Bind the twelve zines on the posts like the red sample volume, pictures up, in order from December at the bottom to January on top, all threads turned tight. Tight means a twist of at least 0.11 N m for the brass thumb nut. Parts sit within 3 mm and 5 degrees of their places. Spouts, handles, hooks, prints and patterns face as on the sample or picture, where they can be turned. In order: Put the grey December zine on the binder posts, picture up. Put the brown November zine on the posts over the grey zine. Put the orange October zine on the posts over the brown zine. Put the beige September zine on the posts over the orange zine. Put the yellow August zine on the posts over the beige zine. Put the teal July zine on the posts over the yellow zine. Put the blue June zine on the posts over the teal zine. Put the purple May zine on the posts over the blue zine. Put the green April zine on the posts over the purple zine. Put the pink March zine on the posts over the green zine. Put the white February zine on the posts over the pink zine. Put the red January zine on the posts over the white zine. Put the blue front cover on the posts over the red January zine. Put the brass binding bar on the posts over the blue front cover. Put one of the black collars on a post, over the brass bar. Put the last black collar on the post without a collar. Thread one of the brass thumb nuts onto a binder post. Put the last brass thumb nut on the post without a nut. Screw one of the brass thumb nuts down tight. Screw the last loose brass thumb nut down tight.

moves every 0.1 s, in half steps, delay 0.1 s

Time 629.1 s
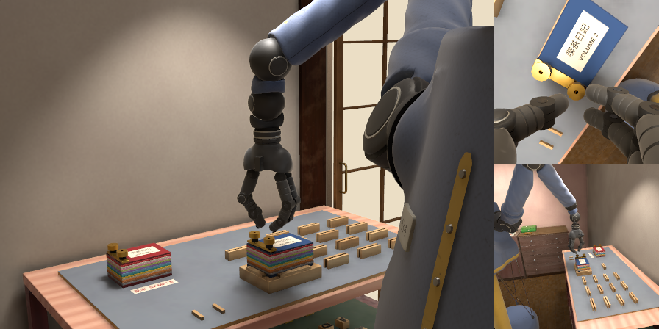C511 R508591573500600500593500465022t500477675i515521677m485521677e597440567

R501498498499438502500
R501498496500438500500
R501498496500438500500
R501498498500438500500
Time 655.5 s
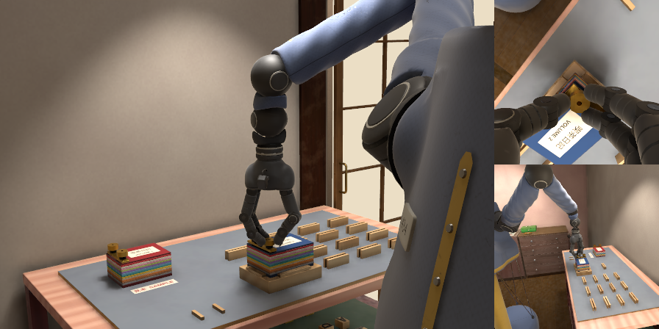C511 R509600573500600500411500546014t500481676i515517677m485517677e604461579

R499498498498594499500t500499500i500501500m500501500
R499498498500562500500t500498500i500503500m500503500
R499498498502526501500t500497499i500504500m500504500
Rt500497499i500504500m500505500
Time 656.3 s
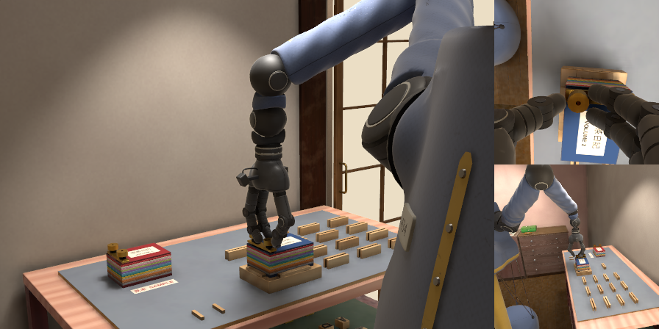C511 R508600573500600500441500580025t500476676i515523677m485523677e604462580

R502496499500426500500i500502501e498500501
R502496499500406500500
R502496501502402501500
R500496500502400501500
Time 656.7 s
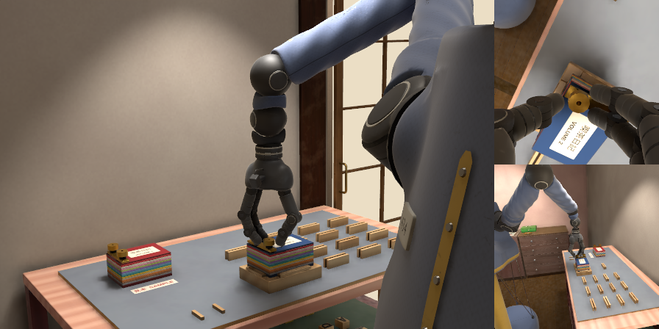C511 R509600574500600500403500524028t500474677i515525678m485524678e604460579

R500496500500400500500
R500496500500400500500
R500496500500402500500
R500496500500402500500e494498500
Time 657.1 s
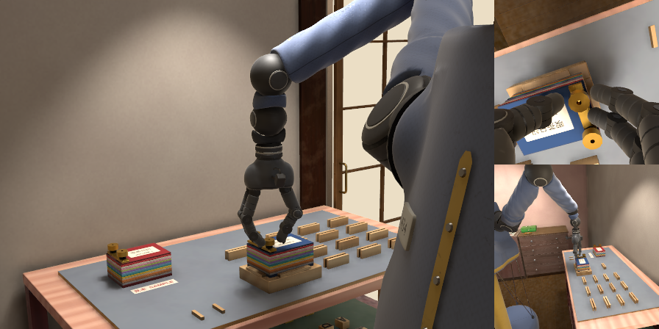C511 R509600574500600500412500453028t500474677i515525678m485524678e602457578

R498498499500400500500
R498498499502400501500
R498496499502402501500
R499496498500402500500
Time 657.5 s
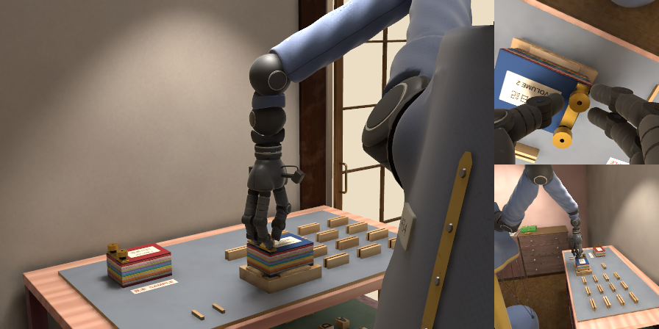C511 R508600574500600500456500410028t500474677i515525678m485525678e601456577

R501498498500400500500
R501498498500400500500
R499498498499402502500
R499498498499402502500
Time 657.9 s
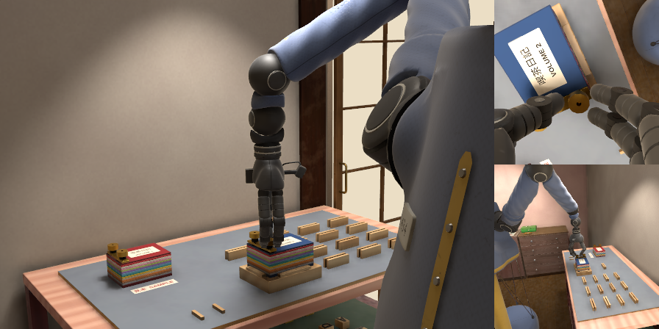C511 R508600574500600500527500404028t500474677i515525678m485525678e599453576

R499498498502402501500e494498500
R499498498502400501500
R499498496500400500500
R499498496500400500500
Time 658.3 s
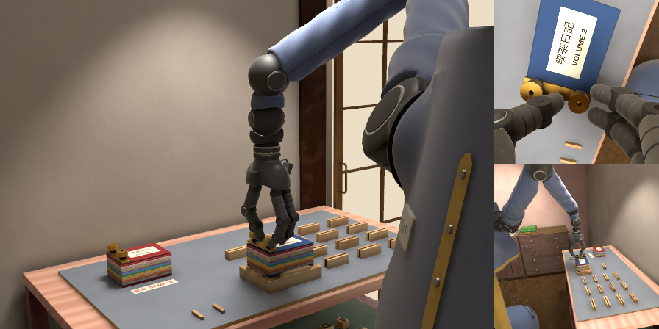C511 R508600574500600500584500446028t500474677i515525678m485525678e598451575

R499500496501402502500
R499500496501402502500
R501498496500402500500
R501498496500400500500
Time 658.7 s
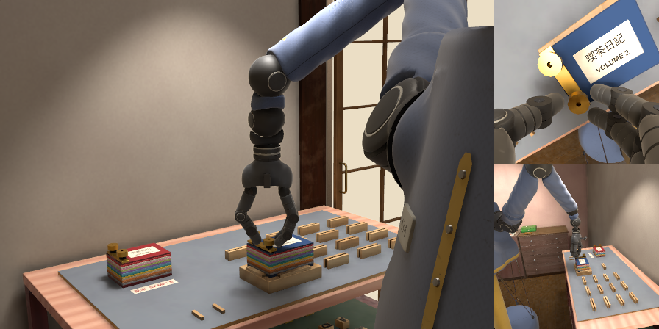C511 R507600574500600500599500514028t500474677i515525678m485525678e596449574

R501498496500400500500
R503498497502402501500t500508500i500491500m500491500e494498500
R503498497502402501500t500502499i500498499m500498499
R501498496500416500500t500501500i500498500m500498500
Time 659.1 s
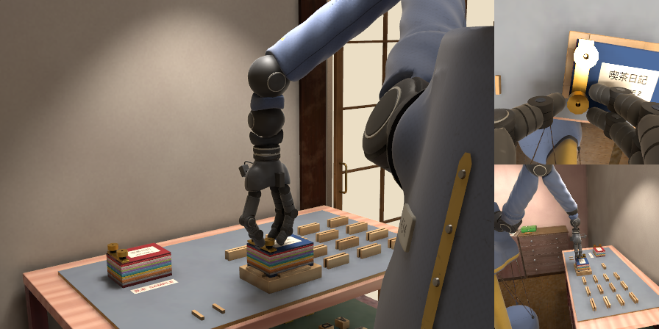C511 R508600573500600501558500581021t500477676i515521678m485520678e594447573

R501498496500452500500t500501500i500494500m500495500
R501498498500500500500t500499500i500495500m500496500
R501498498500550500500i500494500m500495500
R501498498500584500500t500504499i500497499m500497499
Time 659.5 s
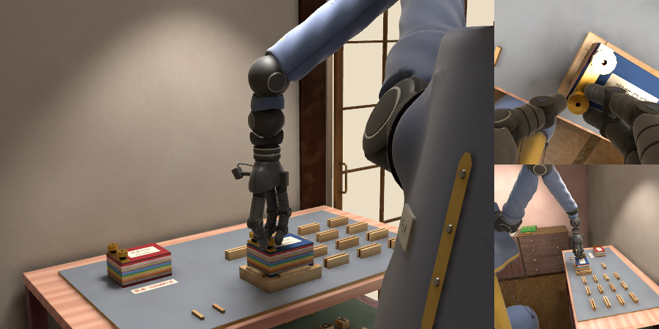C511 R508601573500600500560500580019t500477676i515517678m485518679e594446573

R501498498499598502500t500512497i500492497m500491497
R498496499499600502500t500518493i500488494m500487494
R500496500500600500500t500517493i500487494m500486494
R500496500498600499500t500517493i500485494m500485494
